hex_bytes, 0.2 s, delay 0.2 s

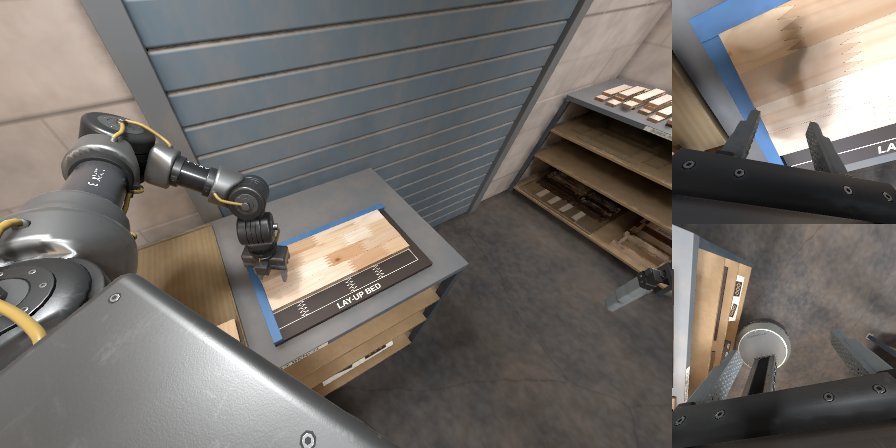R 509 411 162, 0 100 0, 88 0 -48, 110. L -180 664 390, 0 100 0, 100 0 -9, 58. Base. Head 29 49. Camera 750, 0 75 66, 100 0 0

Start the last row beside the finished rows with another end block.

80080080080080080000063A6808197F880A63C796800800800800800
